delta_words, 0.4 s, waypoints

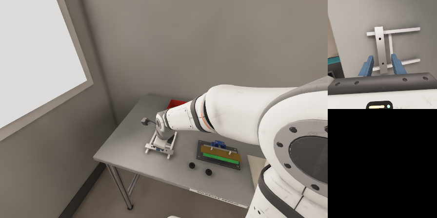R -17 514 401, -14 95 29, 32 -23 92, 43. Camera 590, 0 60 80, 100 0 0

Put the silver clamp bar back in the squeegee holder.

R left 7 down 51 away 14 tipnear 17 tipright 8
